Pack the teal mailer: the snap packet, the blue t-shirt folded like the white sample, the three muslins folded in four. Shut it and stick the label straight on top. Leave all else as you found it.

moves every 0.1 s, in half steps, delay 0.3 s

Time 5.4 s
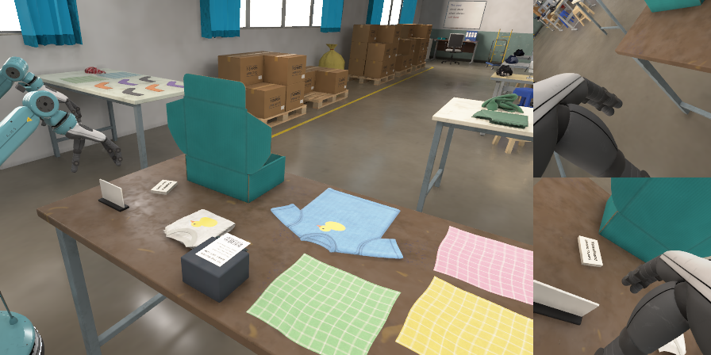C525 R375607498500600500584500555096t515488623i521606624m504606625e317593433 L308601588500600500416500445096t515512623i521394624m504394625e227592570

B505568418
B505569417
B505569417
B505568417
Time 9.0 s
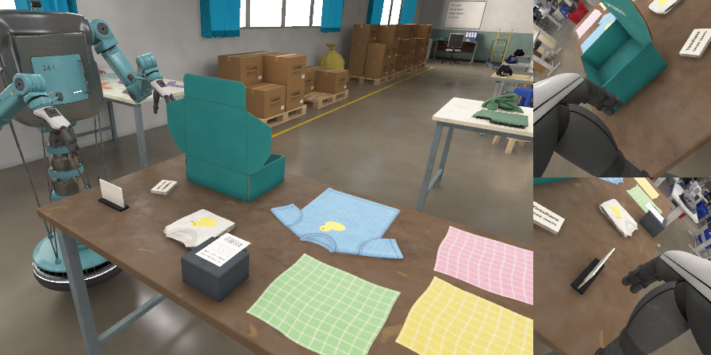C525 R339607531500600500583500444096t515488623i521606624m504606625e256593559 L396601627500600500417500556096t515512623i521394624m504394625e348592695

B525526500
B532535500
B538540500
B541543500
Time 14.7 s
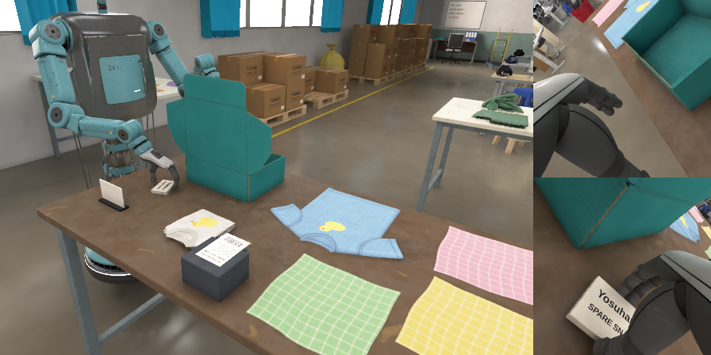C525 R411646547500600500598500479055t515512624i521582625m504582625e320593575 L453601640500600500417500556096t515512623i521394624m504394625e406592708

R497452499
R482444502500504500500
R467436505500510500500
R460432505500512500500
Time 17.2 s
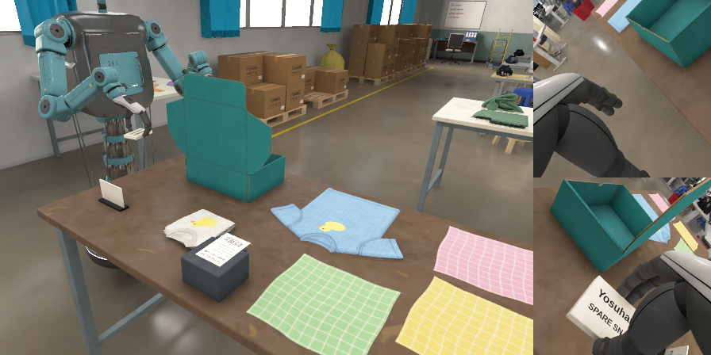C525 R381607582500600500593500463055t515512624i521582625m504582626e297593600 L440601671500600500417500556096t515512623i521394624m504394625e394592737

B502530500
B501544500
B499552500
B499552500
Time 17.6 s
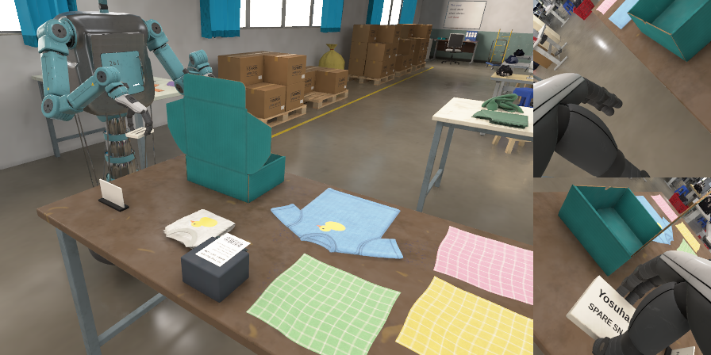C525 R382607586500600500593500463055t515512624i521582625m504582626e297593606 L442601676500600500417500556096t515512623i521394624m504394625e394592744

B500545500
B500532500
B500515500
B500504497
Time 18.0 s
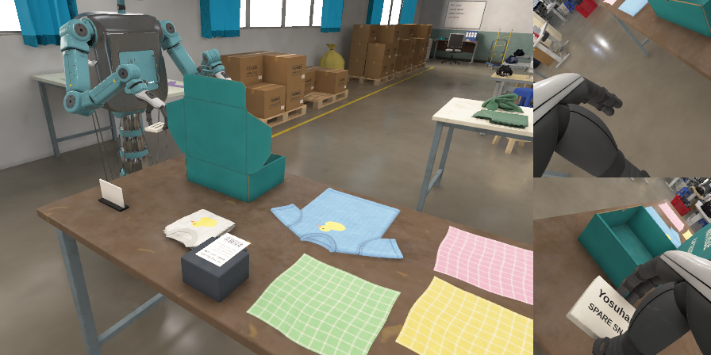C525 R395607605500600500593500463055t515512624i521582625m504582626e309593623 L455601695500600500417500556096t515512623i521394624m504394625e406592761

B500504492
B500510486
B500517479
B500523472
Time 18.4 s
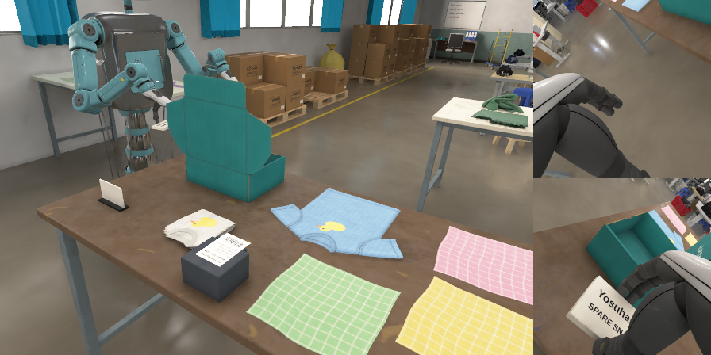C525 R398607610500600500593500462055t515512624i521582625m504582626e314593631 L458601699500600500418500557096t515512623i521394624m504394625e412592768

B501528466
B501533460
B501538453
B502542448
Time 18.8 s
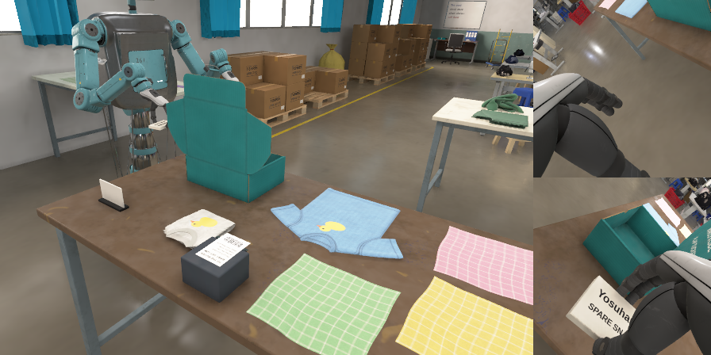C525 R394607612500600500590500456055t515512624i521582625m504582626e312593637 L461601697500600500422500563096t515512623i521394624m504394625e418592768

B503546443
B503550438
B503553434
B503556430
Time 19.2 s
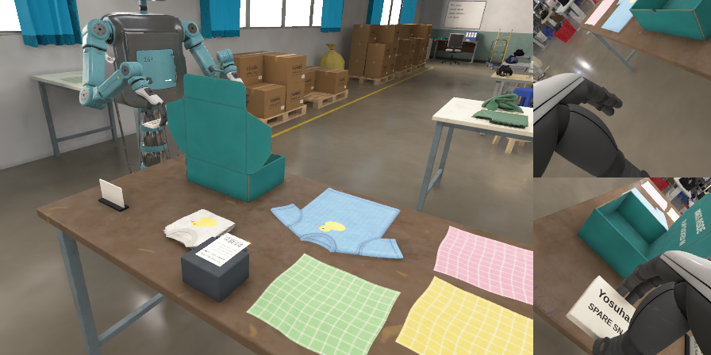C525 R388607617500600500582500443055t515512624i521582625m504582626e310593653 L466601691500600500432500573096t515512623i521394624m504394625e433592768

B504559426
B505562423
B505564421
B505565419
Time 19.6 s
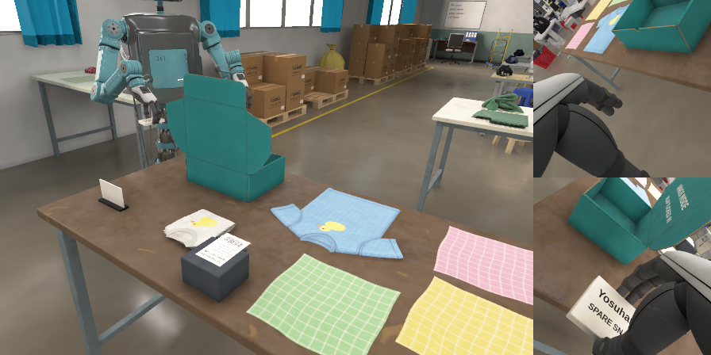C525 R380607625500600500568500427055t515512624i521582625m504582626e311593676 L472601681500600500449500586096t515512623i521394624m504394625e455592764

B505566418
B505566417
B505566417
B505566417
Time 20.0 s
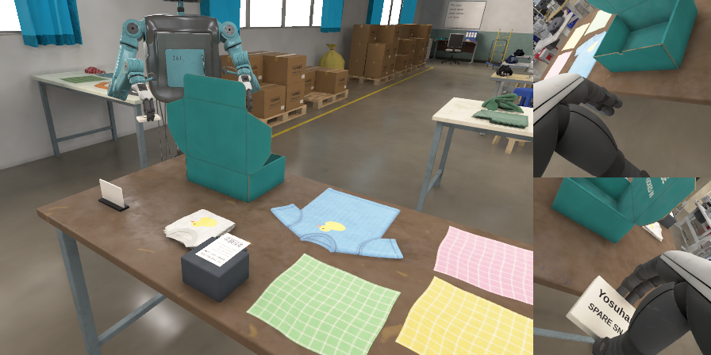C525 R374607637500600500549500413055t515512624i521582625m504582626e319593703 L477601669500600500471500596096t515512623i521394624m504394625e480592753

B505566418
B505565419
B505563421
B504561424
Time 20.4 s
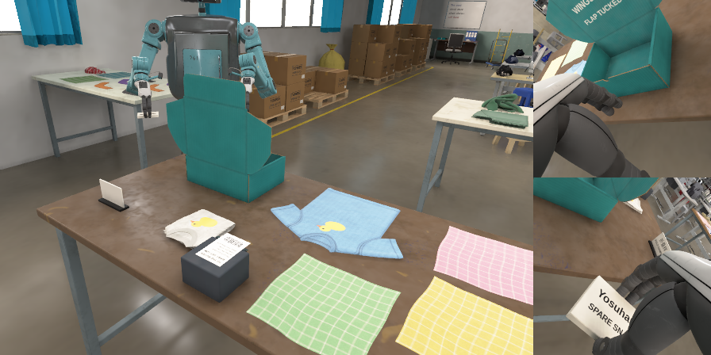C525 R370607650500600500525500403055t515512624i521582625m504582626e334593728 L477601655500600500497500600096t515512623i521394624m504394625e502592735

B504558428
Rt499511499i499494500m501494499 B504555431
B503552435
B502549439
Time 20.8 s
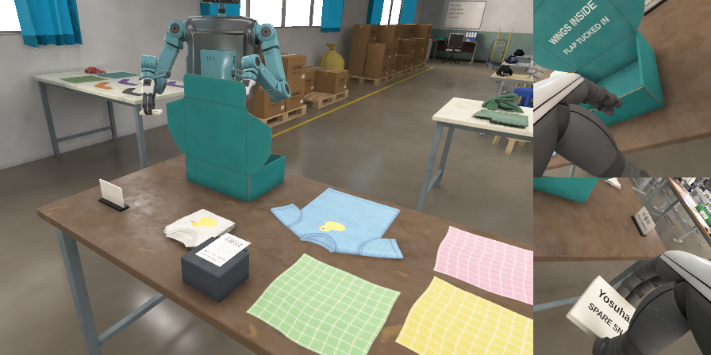C525 R370607663500600500501500400055t515512624i521582625m504582626e354593747 L475601642500600500520500598096t515512623i521394624m504394625e519592714

B502545444
B502540449
B502536455
B501531461
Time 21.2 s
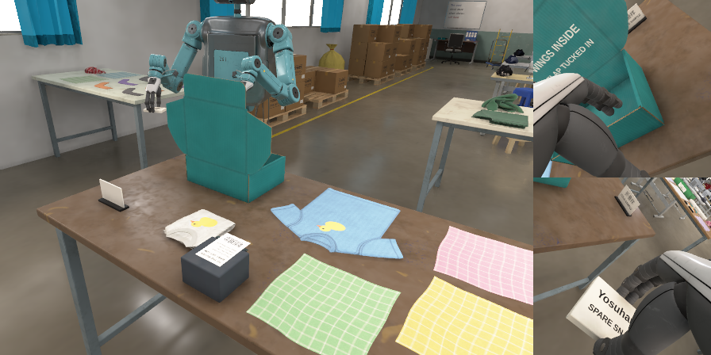C525 R372607673500600500481500402055t515512624i521582626m505582626e373593759 L471601632500600500539500592096t515512623i521394624m504394625e528592694

B501526468
B500521474
Rt501511499 B500516480
B500510487
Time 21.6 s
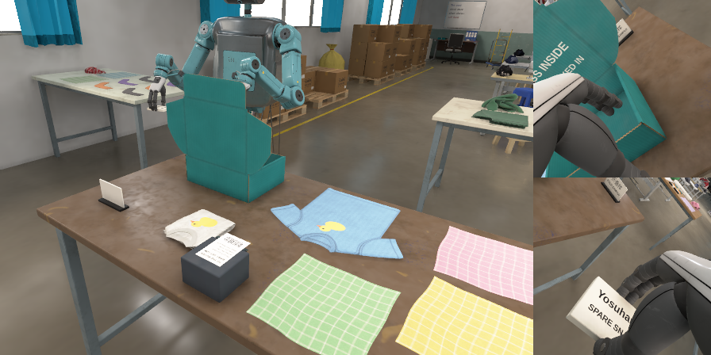C525 R374607680500600500469500405055t515512624i521582626m505582626e388593766 L467601626500600500551500586096t515512623i521394624m504394625e532592678

B500505494
B500505499
B500512500
B500523500
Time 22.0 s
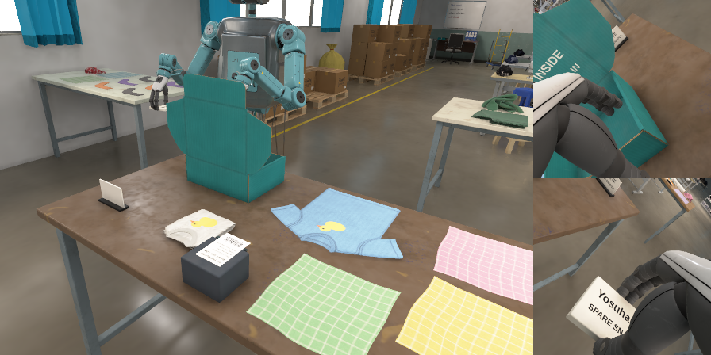C525 R376607683500600500463500407055t515512624i521582626m505582626e395593768 L466601624500600500556500583096t515512623i521394624m504394625e533592671

B500534500
B500544500
B500552500
B500558500
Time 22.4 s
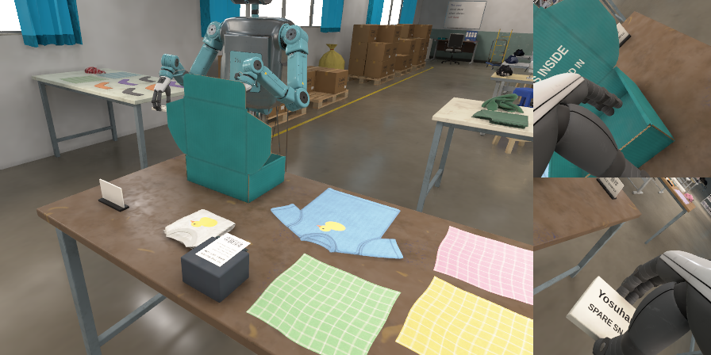C525 R381607679500600500463500407055t515512624i521582626m505582626e399593765 L471601620500600500556500583096t515512623i521394624m504394625e537592668

B500562500
B500565500
B500566500
B500564500
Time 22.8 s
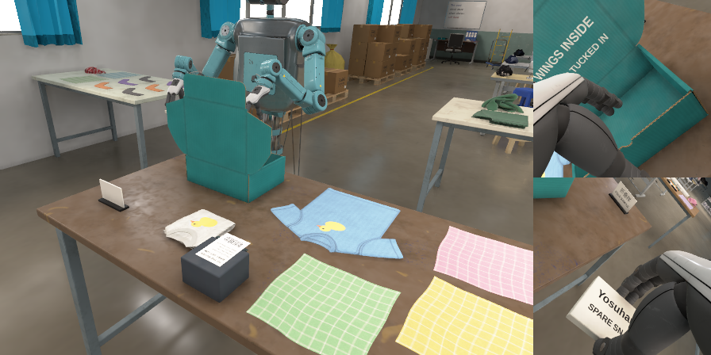C525 R401607666500600500463500407055t515512624i521582626m505582626e417593753 L491601607500600500556500583096t515512623i521394624m504394625e556592656

B500561500
B500557500
B500551499
B500543499
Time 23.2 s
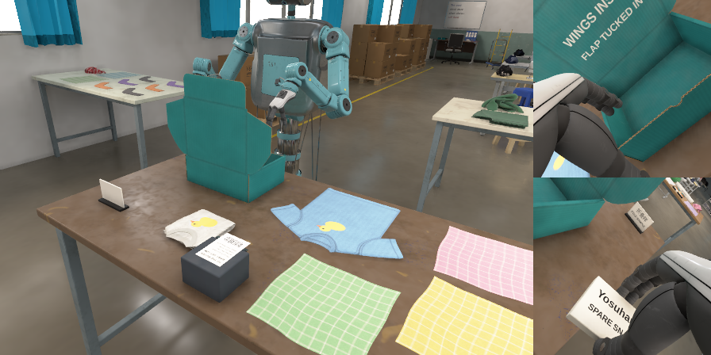C525 R425607650500600500463500407055t515512624i521582626m505582626e441593737 L515601590500600500556500583096t515512623i521394624m504394625e580592640

B500534500
Rt502511499m499494498 B500524500
B500513500
B502505500
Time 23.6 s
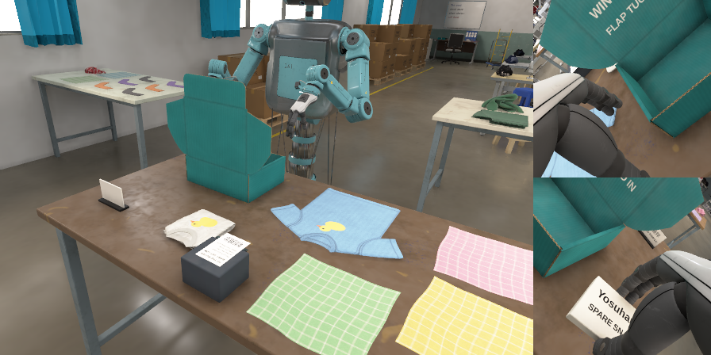C525 R443607638500600500463500407055t515512624i521582626m505582626e460593724 L533601578500600500556500583096t515512623i521394624m504394625e599592627

B508507500
B517517500
Rt499511499i501494500 B526527500
B533535500
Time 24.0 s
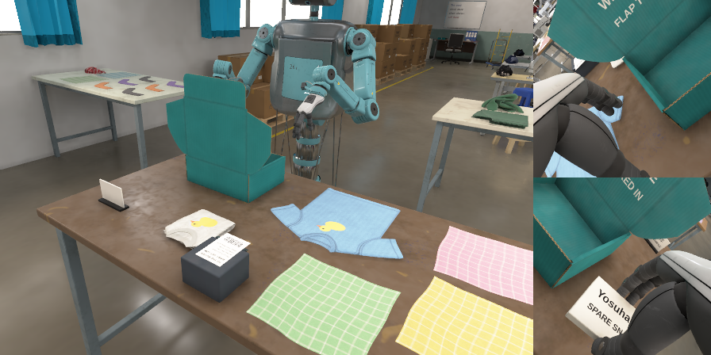C525 R447607635500600500463500407055t517512624i520582626m504581625e466593720 L536601575500600500556500583096t515512623i521394624m504394625e604592623

B539541500
B542544500
B543544500
B541543500
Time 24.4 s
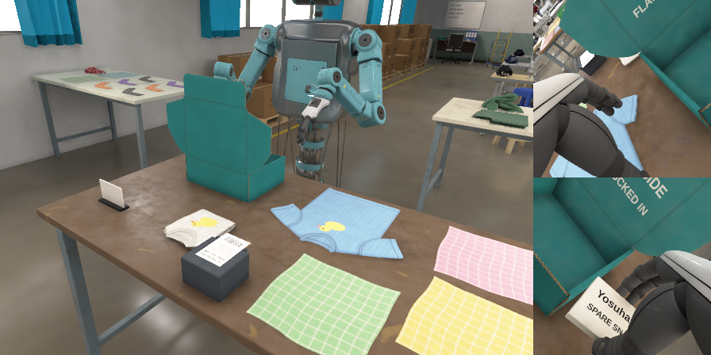C525 R450607617500600500463500407055t516512624i521582626m504581625e469593705 L540601558500600500556500583096t515512623i521394624m504394625e607592609

B538540500
B532534499
B525526499
B517517500
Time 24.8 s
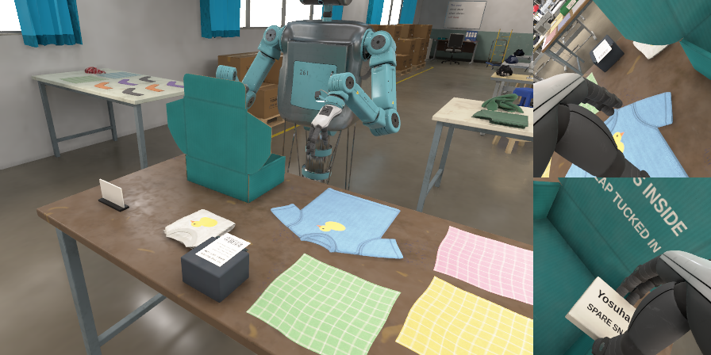C525 R456607591500600500463500407055t516512624i521582626m504581625e475593679 L546601532500600500556500583096t515512623i521394624m504394625e613592583

B508507500
hold
hold
hold
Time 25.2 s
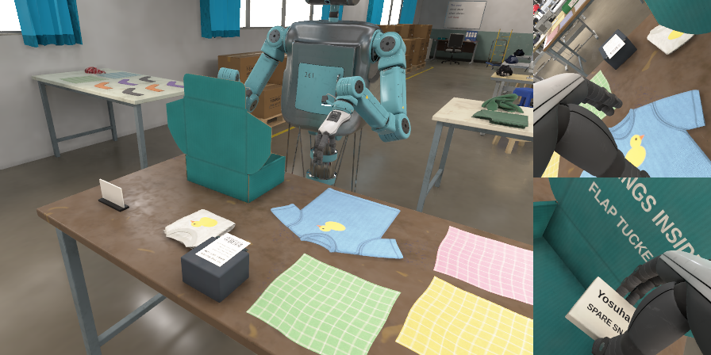C525 R459607577500600500463500407055t516512624i521582626m504581625e478593663 L549601517500600500556500583096t515512623i521394624m504394625e616592566

hold
hold
Rt498511499
hold
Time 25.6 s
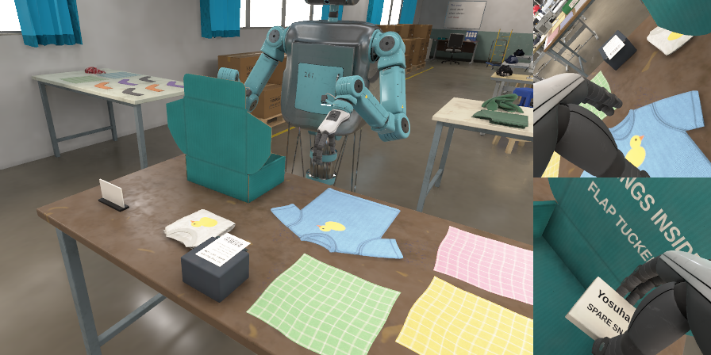C525 R458607578500600500463500407055t516512624i521582626m504581625e478593662 L548601518500600500556500583096t515512623i521394624m504394625e616592566

hold
R497516492500508500500
R493532486500516500500
R490540482500520500500
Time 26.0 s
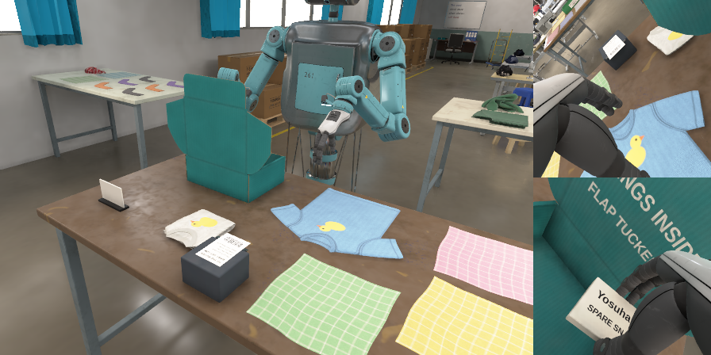C525 R458607578500600500463500407055t514512624i521582626m504582625e478593662 L548601518500600500556500583096t515512623i521394624m504394625e616592566

R490538482500520500500t501511499
R492538481500518500500
R492540484500518500500
R494550487500512500500
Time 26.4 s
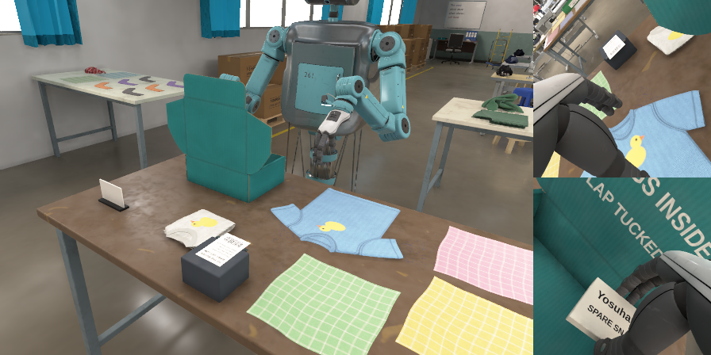C525 R457614575500600500453500412055t514512624i521582626m504582625e481594661 L548601518500600500556500583096t515512623i521394624m504394625e616592566

R494560492
R496564493
R496564493
R497564495
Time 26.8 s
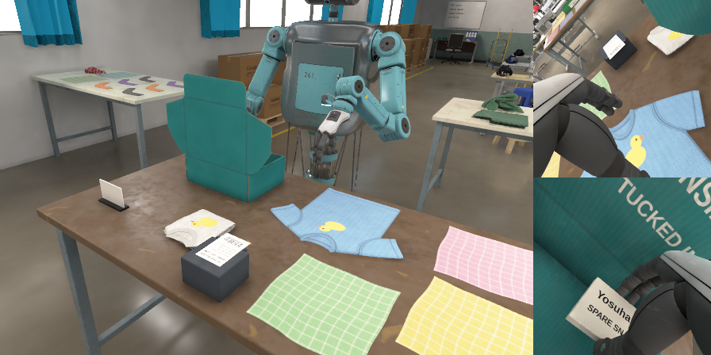C525 R455623571501600500444501417055t514512624i521582626m504582625e485596659 L548601518500600500556500583096t515512623i521394624m504394625e616592566

R497562495
R498548497
R499532498
R500524500t502511499i499494499
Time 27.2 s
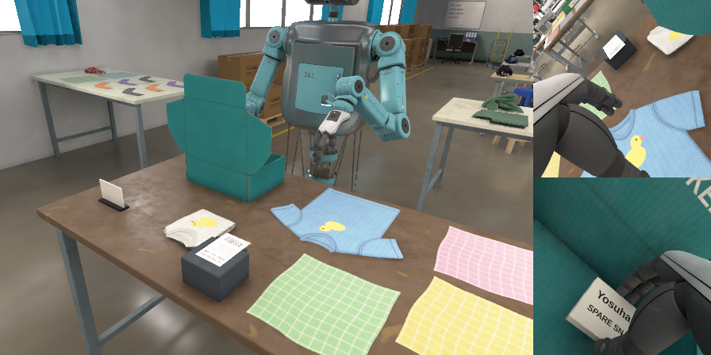C525 R454637570501600500444501417055t514512624i521582626m504582625e487597659 L548601518500600500556500583096t515512623i521394624m504394625e616592566

R500520500
R500512500
R500504500t500511499m501495500
hold
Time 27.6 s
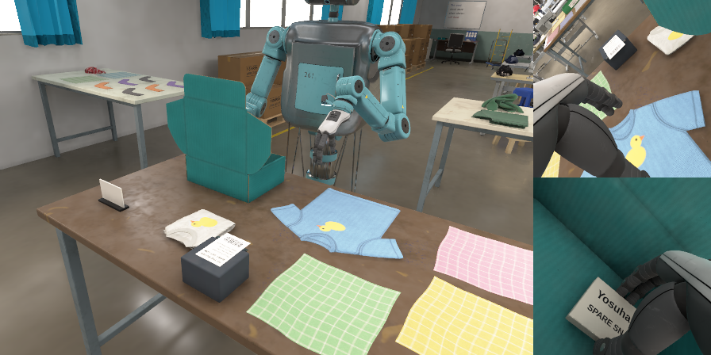C525 R454644570500600500444500417055t515512624i521582625m504582625e489598659 L548601518500600500556500583096t515512623i521394624m504394625e616592566

hold
Rt500509499i500496500m500496499
Rt500503500i500499500m500499500
Rt500499500i500501500m500501500
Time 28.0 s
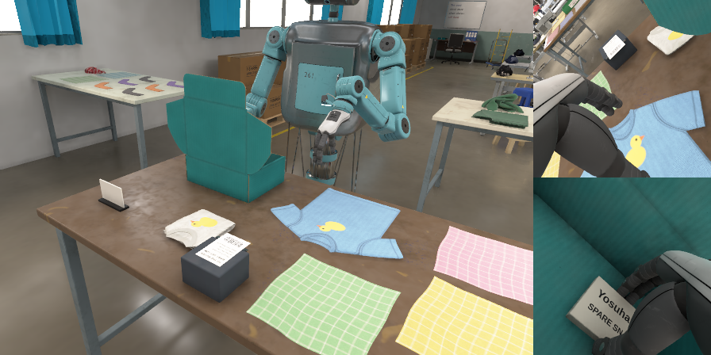C525 R454645570500600500444500417055t516512624i521582625m504581625e489598659 L548601518500600500556500583096t515512623i521394624m504394625e616592566

Rt500499500i500501500m500501500
Rt500498500i500502500m500502500
Rt500498500i500502500m500502500
Rt500494500i500505500m500505500
Ri500505500m500505500
Rt500496500
Rm500502500
hold
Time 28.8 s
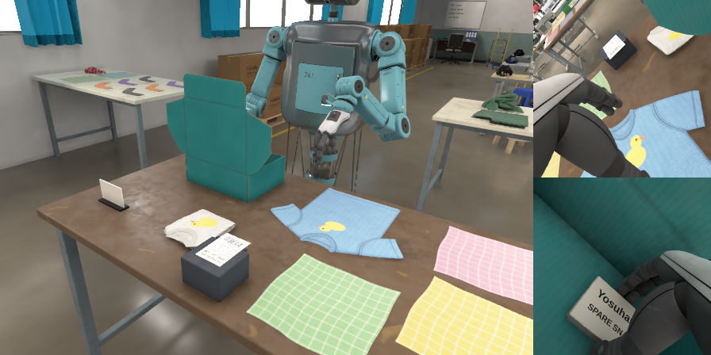C525 R454645570500600500444500417065t515506624i521587625m504586625e489598659 L548601518500600500556500583096t515512623i521394624m504394625e616592566

hold
R502464503
R503430505
R504414507
R504414507
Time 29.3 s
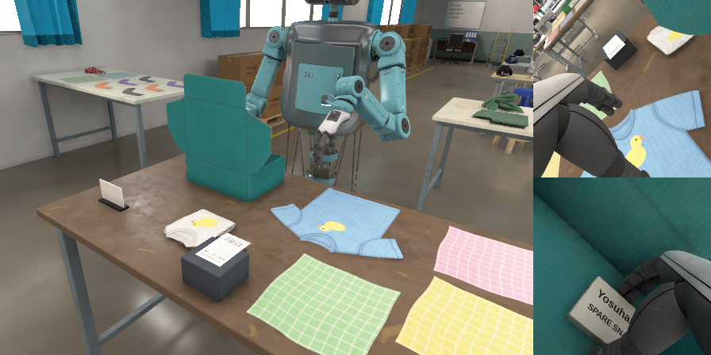C525 R454645570501600500444501417070t515504624i521589625m504589625e489598659 L548601518500600500556500583096t515512623i521394624m504394625e616592566

R504414507
R507416507t500504500i500497500m500497500
R523426520t500506500i500495500m500495500
R540436534i500495500m500495500
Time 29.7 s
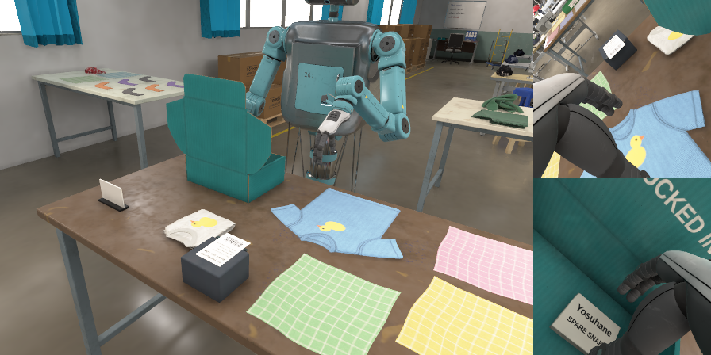C525 R455627571500600500444500417070t515504624i521589625m504589625e487597660 L548601518500600500556500583096t515512623i521394624m504394625e616592566

R548444542t500505500i500495500m500495500
R550444541t500505500i500495500m500495500
R550444541i500496500
R547448538t500503500m500499500
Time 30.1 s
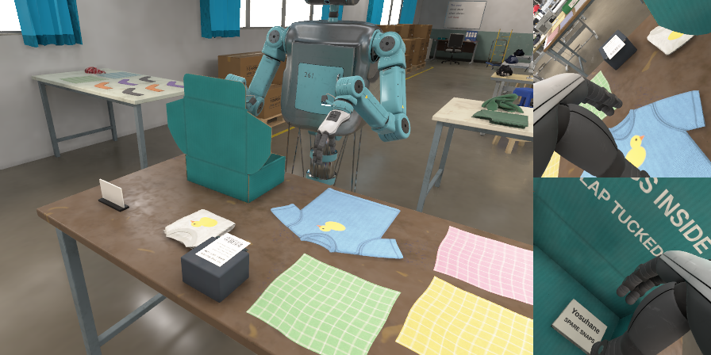C525 R461611576500600500444500417060t516509624i521584625m504584625e485596660 L548601518500600500556500583096t515512623i521394624m504394625e616592566

R531468525m500499500
Rt500502500i500498500m500499500
Rt500506500i500495500m500497500
Rt499500500i501500500m500499500
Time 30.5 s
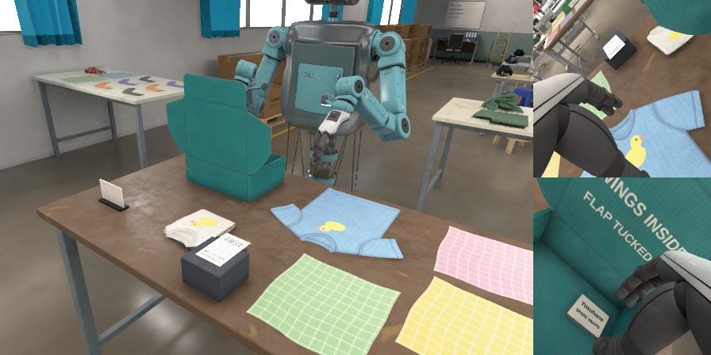C525 R471600585500600500444500417052t516513624i521580625m504581625e487597661 L548601518500600500556500583096t515512623i521394624m504394625e616592566

Ri500501500
B501506500
Rt500499500i500501500 B503516500
B505528500
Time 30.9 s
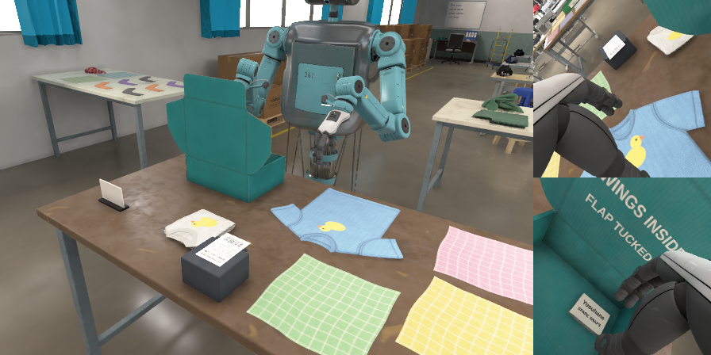C525 R471600585500600500444500417047t515516624i521578625m504579625e487597661 L548601518500600500556500583096t515512623i521394624m504394625e616592566

B507538500
B509547500
B510555500
B511560500
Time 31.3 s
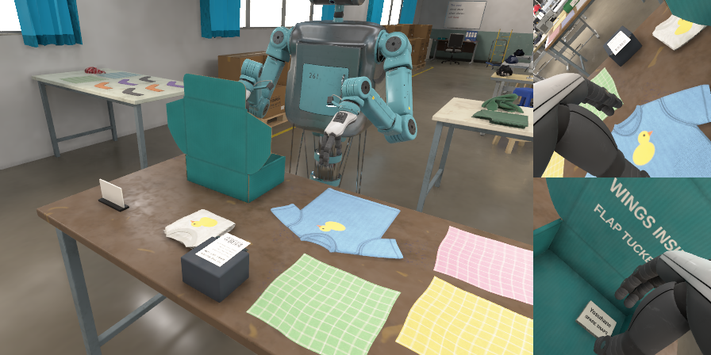C525 R477600579501600500444500417050t515514624i521579625m504579625e492597656 L554601512500600500556500583096t515512623i521394624m504394625e621592561

B512562500
B512563500
B511562500
B510558500
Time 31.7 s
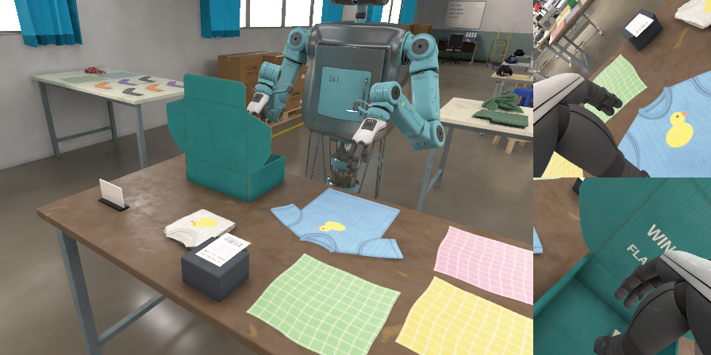C525 R496600561500600500444500417050t515514624i521579625m504579625e509597640 L572601494500600500556500583096t515512623i521394624m504394625e638592544

B510553500
B509545499
B507536499
B505526500
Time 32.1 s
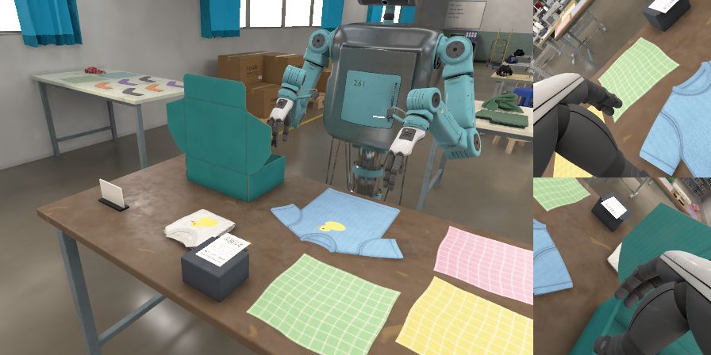C525 R515600542500600500444500417050t515514624i521579625m504579625e529597620 L592601475500600500556500583096t515512623i521394624m504394625e658592525

B502515501
hold
hold
hold
